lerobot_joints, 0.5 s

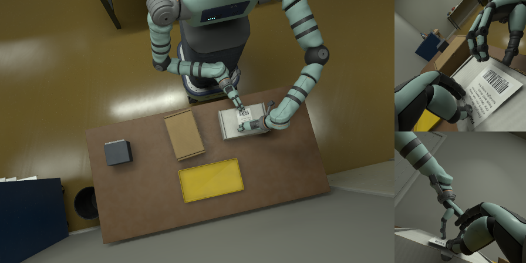R joints 25 18 -56 110 90 64 -93, 480 22 821, 81 39 -44, 54 -20 82, 30, tips 13 18 105, 18 60 106, 4 61 105. L joints 82 38 -69 71 126 -66 -33, 574 24 800, -2 -3 -100, 0 100 -3, 21, tips 13 -24 103, 17 -57 105, 4 -59 104. Torso joints 167. Base. Camera 705 -243 1975, -14 3 -99, 22 98 0
{"right_j1.pos": 25.1, "right_j2.pos": 17.6, "right_j3.pos": -55.9, "right_j4.pos": 110.2, "right_j5.pos": 89.8, "right_j6.pos": 64.2, "right_j7.pos": -93.3, "right_grip.pos": 37, "right_thumb_x.pos": 12.9, "right_thumb_y.pos": 17.9, "right_thumb_z.pos": 104.6, "right_index_x.pos": 18.2, "right_index_y.pos": 60.0, "right_index_z.pos": 105.6, "right_middle_x.pos": 3.8, "right_middle_y.pos": 60.7, "right_middle_z.pos": 105.3, "left_j1.pos": 81.7, "left_j2.pos": 37.6, "left_j3.pos": -68.6, "left_j4.pos": 70.7, "left_j5.pos": 126.3, "left_j6.pos": -66.2, "left_j7.pos": -33.1, "left_grip.pos": 26, "left_thumb_x.pos": 13.3, "left_thumb_y.pos": -24.3, "left_thumb_z.pos": 102.8, "left_index_x.pos": 17.3, "left_index_y.pos": -57.4, "left_index_z.pos": 105.0, "left_middle_x.pos": 3.7, "left_middle_y.pos": -58.6, "left_middle_z.pos": 104.2, "t1.pos": 167.3, "forward.pos": 0.0, "left.pos": 0.0, "turn_left.pos": 0.0}

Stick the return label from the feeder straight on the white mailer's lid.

{"right_j1.pos": 24.6, "right_j2.pos": 29.6, "right_j3.pos": -55.9, "right_j4.pos": 118.2, "right_j5.pos": 96.0, "right_j6.pos": 58.4, "right_j7.pos": -87.1, "right_grip.pos": 37, "right_thumb_x.pos": 12.6, "right_thumb_y.pos": 17.4, "right_thumb_z.pos": 104.5, "right_index_x.pos": 18.1, "right_index_y.pos": 60.2, "right_index_z.pos": 105.7, "right_middle_x.pos": 3.9, "right_middle_y.pos": 60.6, "right_middle_z.pos": 105.3, "left_j1.pos": 81.8, "left_j2.pos": 38.0, "left_j3.pos": -68.8, "left_j4.pos": 71.5, "left_j5.pos": 126.0, "left_j6.pos": -66.2, "left_j7.pos": -32.5, "left_grip.pos": 40, "left_thumb_x.pos": 12.3, "left_thumb_y.pos": -16.2, "left_thumb_z.pos": 104.8, "left_index_x.pos": 17.3, "left_index_y.pos": -62.4, "left_index_z.pos": 105.0, "left_middle_x.pos": 3.7, "left_middle_y.pos": -62.6, "left_middle_z.pos": 105.2, "t1.pos": 166.9, "forward.pos": -0.2, "left.pos": 0.0, "turn_left.pos": 0.0}
